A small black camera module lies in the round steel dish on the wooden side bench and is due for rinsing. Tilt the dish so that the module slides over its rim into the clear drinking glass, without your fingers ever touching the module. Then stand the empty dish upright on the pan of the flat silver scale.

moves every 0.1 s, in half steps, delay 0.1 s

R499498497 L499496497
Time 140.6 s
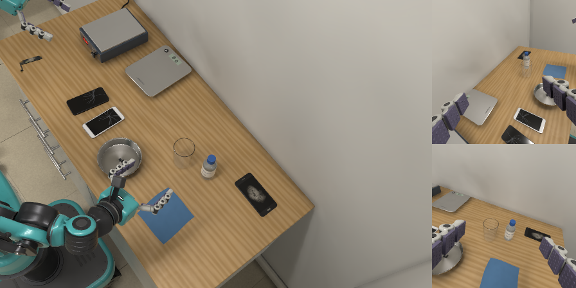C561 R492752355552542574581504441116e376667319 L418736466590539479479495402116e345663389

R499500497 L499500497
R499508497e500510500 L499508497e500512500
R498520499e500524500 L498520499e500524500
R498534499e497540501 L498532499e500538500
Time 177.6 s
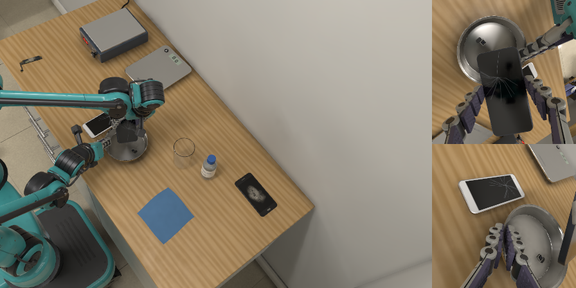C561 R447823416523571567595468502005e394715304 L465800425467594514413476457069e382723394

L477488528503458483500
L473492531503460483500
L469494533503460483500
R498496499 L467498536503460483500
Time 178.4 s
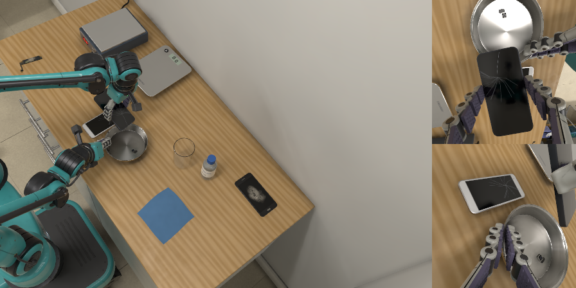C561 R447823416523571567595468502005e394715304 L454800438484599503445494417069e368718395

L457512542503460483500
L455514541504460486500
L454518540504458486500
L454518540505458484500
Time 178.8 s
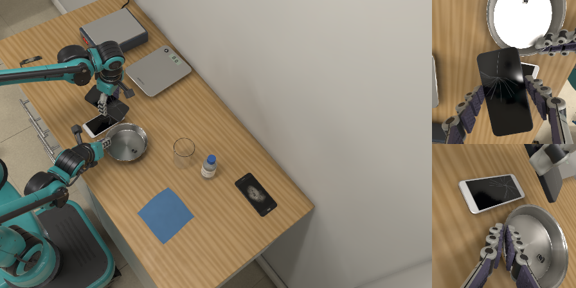C561 R447823416523571567595468502005e394715304 L447803445492600502465499407069e360716394

R498496499501500498500 L456520539503458483500
L455522538503460483500
L457524535503460483500
L458524533505460484500
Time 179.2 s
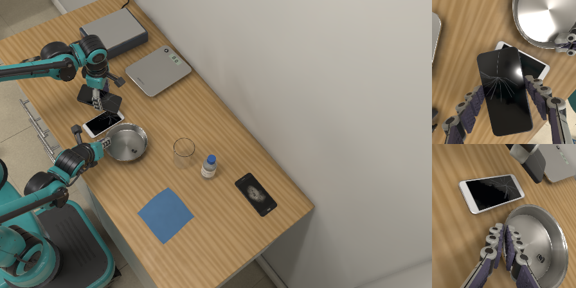C561 R447823416523571567595468502005e394715304 L440807452502600502490502401069e354715392

L460524530504460486500
L462526529504460486500
L464526526503458483500
L466526522503458483500
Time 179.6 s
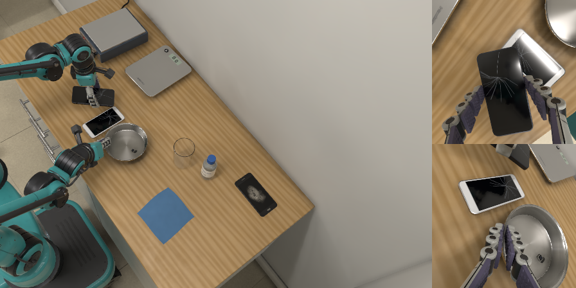C561 R447823416523571567595468502005e394715304 L433813458511599506515504401069e350715389

L468526519503458483500
L474526517504460486500
L479526513504460486500
L482526511504462486500
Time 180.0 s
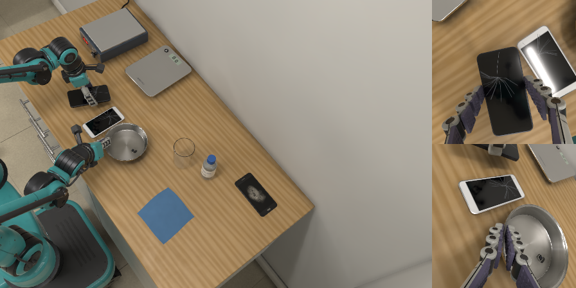C561 R447823416523571567595468502005e394715304 L428818462519598511541502409069e347714387

L485532505502472489500
L489538503501484494500
L493536500
L496526500501498498500
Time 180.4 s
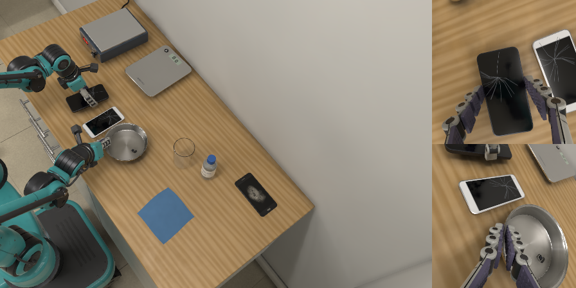C561 R447823416523571567595468502005e394715304 L426826463523596515555500416069e348714388

L498512499
hold
hold
hold
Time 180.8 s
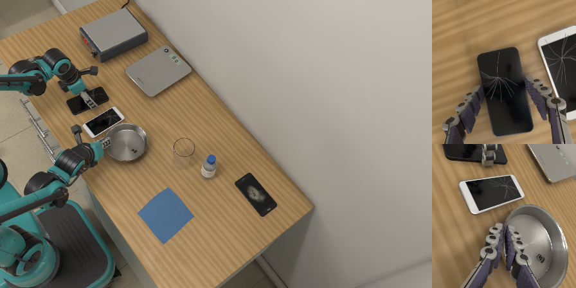C561 R447823416523571567595468502005e394715304 L425828463523596515555500417069e349714390

R499498497501500498538 L499498497500498500512
hold
hold
R498496499500500500500
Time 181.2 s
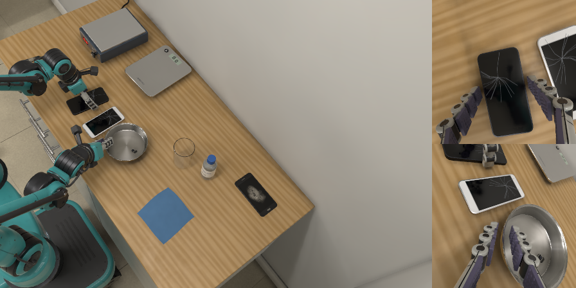C561 R447823416523571567594467502044e394715304 L425828463523596515556500417082e349715390

L498496499
hold
R499488495 L498488499
R497474485 L499472497
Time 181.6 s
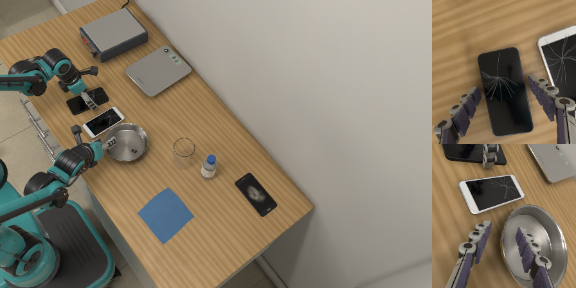C561 R447822416523571567595467502044e394715304 L425827463523596515556500417082e349714389

R500454465500502500500 L501452491502504497500
R506436446500506500500 L504436481505510496500
R521428429500514500500 L506430469509516492500
R539430416501526498500 L512432456513524489500
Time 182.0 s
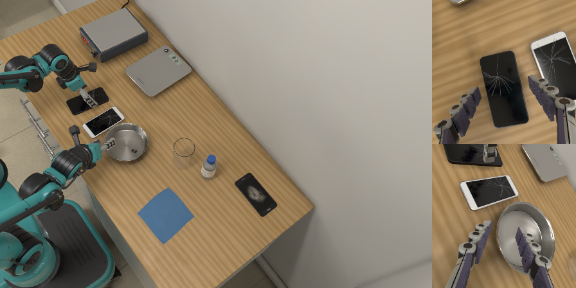C561 R449811406526571565595468498044e383721287 L426816460527595517550501414082e343714383

R556438408503534499500 L516438445515530486500
R568448403503538499500 L519446435516532484500
R576458401501536498500 L520454430515530486500
R581466401499534497500 L523464425515528486500
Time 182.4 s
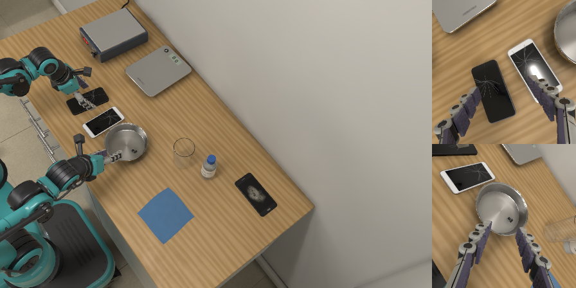C561 R459803391537571560593468480044e366731278 L429808450537591520536506407082e330716373

R582474402499532497500 L523470421513526486500
R585478401499530497500 L524476419513526486500
R586482400500528500500 L524480419511524488500
R588484401500528500500 L525482417511524488500
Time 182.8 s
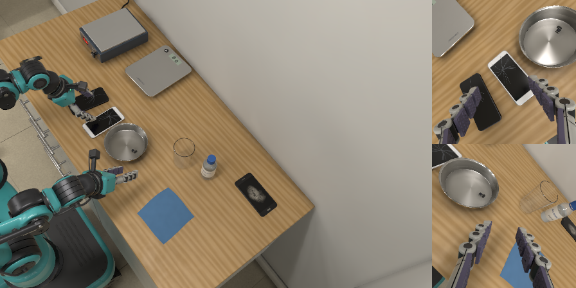C561 R473799374547571553588468464044e353733288 L434804436546586521521512403082e318720368

R590488402498528499500 L527486418510524490500
R588492401498528499500 L528490417509524489500
R588492401498526499500 L529496418509522489500
R588494401498526499500 L529498418509522489500
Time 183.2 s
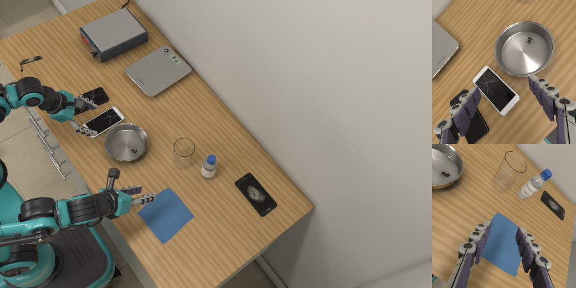C561 R489798357555571545581468451044e353729305 L439802421554582520508518402082e309723371

R588496401498526499500 L531502419511524488500
R589498399498528499500 L533506420511524488500
R586500400498528499500 L537512424511526488500
R582502402498528499500 L538516430511526488500
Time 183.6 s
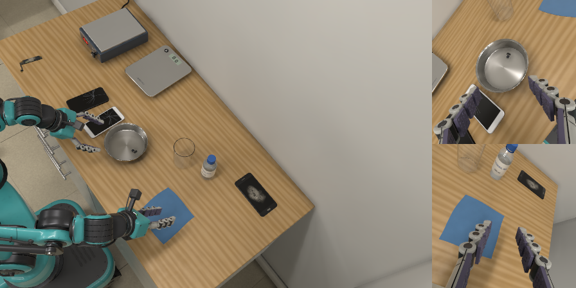C561 R506798337562571534571468437044e364722315 L446804406563576517494526404082e306724378

R574504409498526499500 L537520440511526488500
R561502422498522499500 L532520456509524489500
R542502443498516499500 L522514474507518492500
R523500469 L511506488
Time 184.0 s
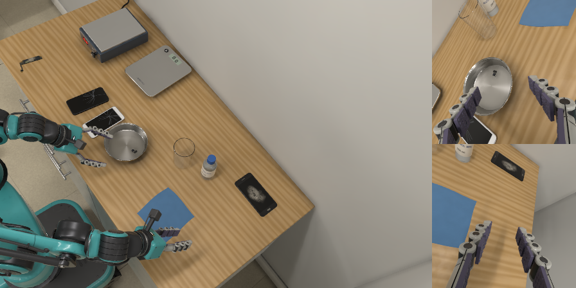C561 R516799326565571527564468430044e376718318 L451807399569571513484532407082e311721382

hold
L498498499
R498496499500502500500
hold
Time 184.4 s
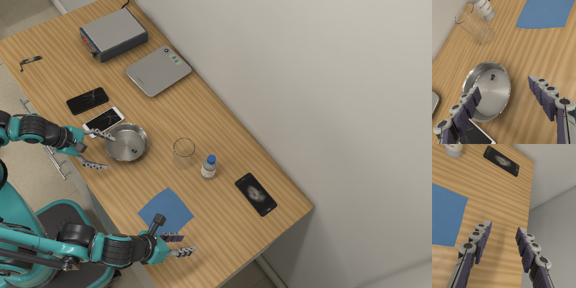C561 R517799324566571526563467429044e377718318 L451807398570571512483533407082e312721382

hold
hold
L503506499500500500460
L511518502500500500460
L520534502500500500460
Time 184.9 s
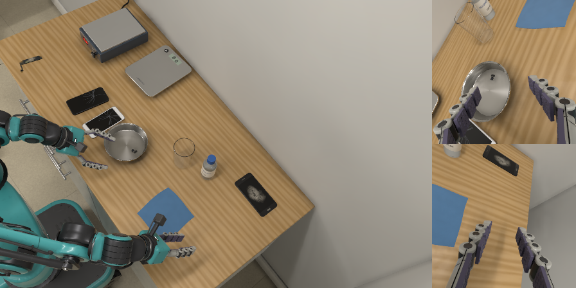C561 R517799324566571526562468429044e377718318 L452809398570571512483533407080e314720383

L529546503500500500460
L530552504500500500476
L530552504
L523542504
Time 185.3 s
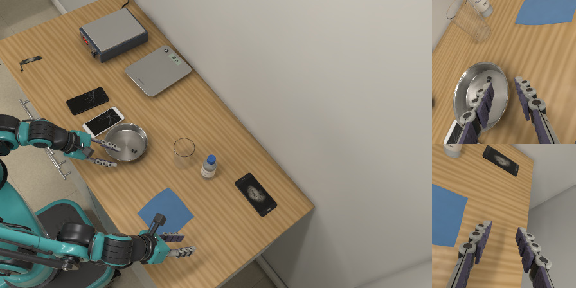C561 R517799324566571526562468429044e377718318 L458818399570570512483533407038e330716384

L517530503
L508516502
hold
hold
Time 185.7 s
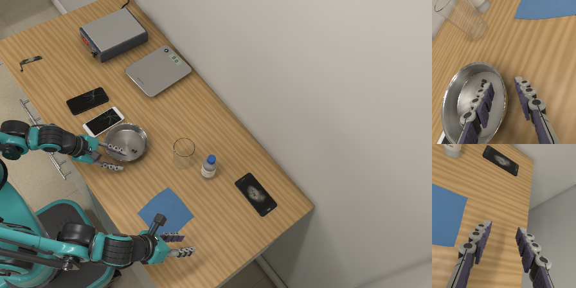C561 R517799324566571526562468429044e377718318 L461823400570571512483533407038e339715385

hold
L498496499500500500462
hold
hold
hold
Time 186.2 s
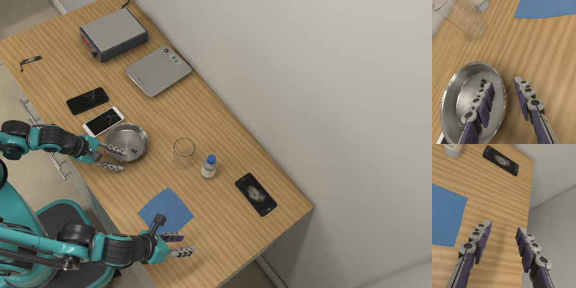C561 R517799324566571526562468429044e377718318 L461823399570571512483533407017e339715385

hold
hold
L498496499
L498490499
L498482499
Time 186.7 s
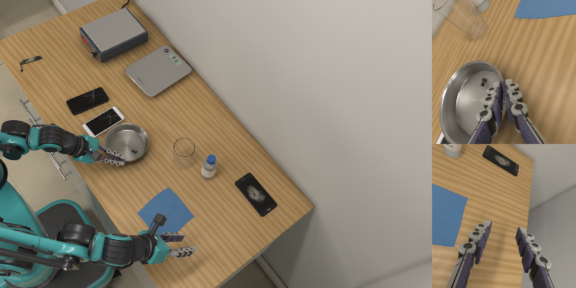C561 R517799324566571526562468429044e377718318 L461823400569571512483532407005e338715385

L497468501
L496458500
L496450500
L497452501
